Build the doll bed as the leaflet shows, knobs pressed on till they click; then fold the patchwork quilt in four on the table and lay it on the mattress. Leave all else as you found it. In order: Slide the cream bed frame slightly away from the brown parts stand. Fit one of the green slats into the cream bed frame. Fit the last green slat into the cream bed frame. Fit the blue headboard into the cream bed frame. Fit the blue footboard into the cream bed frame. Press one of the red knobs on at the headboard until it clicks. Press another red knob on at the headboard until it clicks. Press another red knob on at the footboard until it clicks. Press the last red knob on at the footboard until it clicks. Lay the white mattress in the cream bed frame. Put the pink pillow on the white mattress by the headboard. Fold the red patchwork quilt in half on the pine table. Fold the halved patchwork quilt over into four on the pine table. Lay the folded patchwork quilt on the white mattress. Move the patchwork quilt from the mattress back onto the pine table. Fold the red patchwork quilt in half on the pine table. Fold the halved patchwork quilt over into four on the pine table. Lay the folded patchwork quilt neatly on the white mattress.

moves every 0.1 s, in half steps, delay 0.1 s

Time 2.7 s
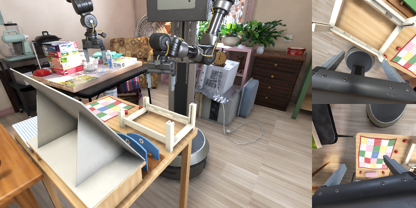C527 R410559508500600500593500462110e378465552 L502580450500600500407500538110e563550492

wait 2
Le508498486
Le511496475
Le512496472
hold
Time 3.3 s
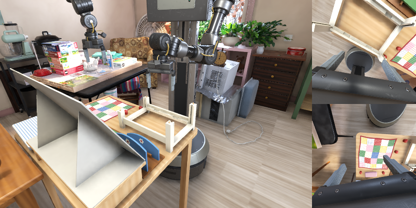C527 R410559508500600500593500462110e378465552 L502580450500600500407500538110e564549489

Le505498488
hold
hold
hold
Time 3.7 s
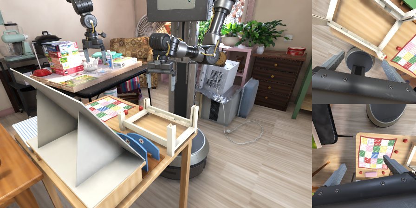C527 R410559508500600500593500462110e378465553 L502580450500600500407500538110e565549487

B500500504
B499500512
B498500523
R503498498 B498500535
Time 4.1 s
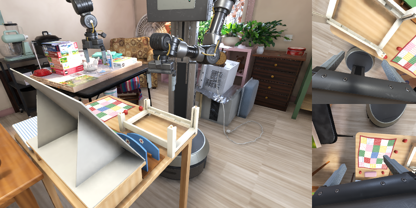C527 R410559507500600500593500463110e378465551 L503580449500600500407500537110e566549487

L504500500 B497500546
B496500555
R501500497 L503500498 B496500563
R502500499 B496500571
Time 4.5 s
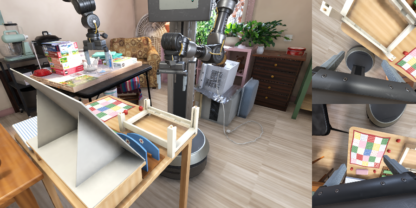C527 R418559492500600500597500475110e381465532 L518580447500600500403500525110e575549492

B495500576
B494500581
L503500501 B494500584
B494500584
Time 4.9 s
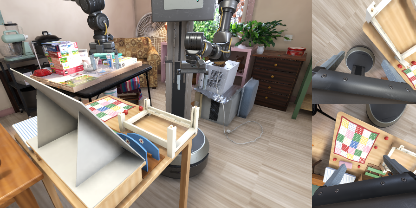C527 R435560469500600500600500496110e391465501 L542580447500600500400500504110e589549503

B494500584
B495500580
B495500577
B495500571
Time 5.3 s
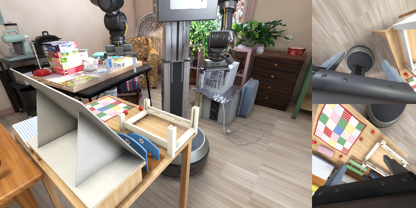C527 R460559450500600500598500520110e409465470 L569580453500600500402500480110e601549519

B495500564
B496500555
B497500546
L497500499 B498500535
